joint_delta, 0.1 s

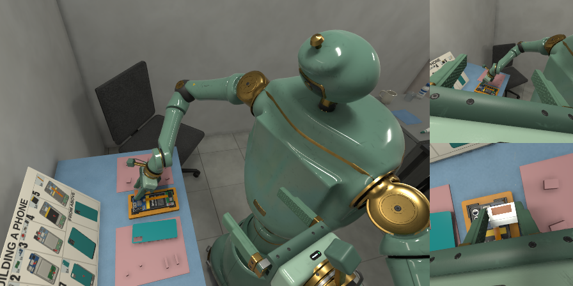R joints 47 61 -78 108 44 -70 -80, 461 -342 54, 49 -14 -86, -26 -96 0, 46. L joints 50 57 -14 128 -66 65 -52, 345 128 547, 3 -100 -10, -99 -2 -10, 110. Torso joints 382. Base. Camera 542 258 898, -41 -58 -70, -86 50 9

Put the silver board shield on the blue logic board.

R492466497490487477524495 L500500500500500500501500
